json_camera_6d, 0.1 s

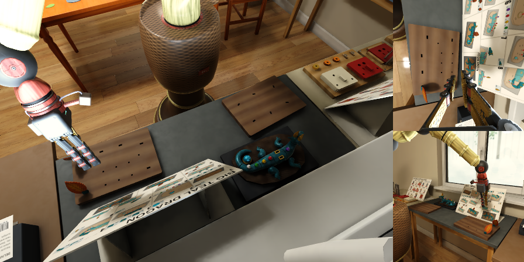R -296 76 561, 17 72 67, 43 56 -71, 15. Camera 694, -2 -51 -86
{"arm": {"position": [-0.296, 0.076, 0.561], "rotation": [0.886, -0.413, 0.212, 0.431, 0.560, -0.708], "gripper": 0.015}}

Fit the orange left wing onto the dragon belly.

{"arm": {"position": [-0.355, 0.098, 0.568], "rotation": [0.920, -0.346, 0.185, 0.363, 0.569, -0.738], "gripper": 0.015}}
